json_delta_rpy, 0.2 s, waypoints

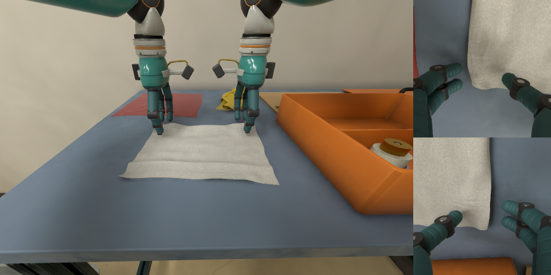R 551 -97 30, 0 0 -100, 100 1 0, 50, tips 0 -34 145, 12 33 146, -12 33 146. L 547 111 27, 0 1 -100, -100 -2 -1, 50, tips 0 34 146, 12 -33 147, -12 -33 147. Base. Head 0 32. Camera 198 0 198, 85 0 -53, 0 -100 0

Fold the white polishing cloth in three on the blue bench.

{"right": {"position": {"x": 0.0, "y": 0.0, "z": 2.5}, "thumb": {"thumb_x": 0.0, "thumb_y": -0.2, "thumb_z": 0.0}, "index": {"index_x": 0.0, "index_y": 0.3, "index_z": -0.3}, "middle": {"middle_x": 0.0, "middle_y": 0.2, "middle_z": 0.1}}, "left": {"position": {"x": 0.0, "y": 0.0, "z": 2.0}, "thumb": {"thumb_x": 0.0, "thumb_y": 0.3, "thumb_z": -0.1}, "index": {"index_x": 0.0, "index_y": -0.5, "index_z": 0.4}, "middle": {"middle_x": 0.0, "middle_y": -0.1, "middle_z": -0.1}}, "head": {"pan": 0.1, "tilt": 0.0}}
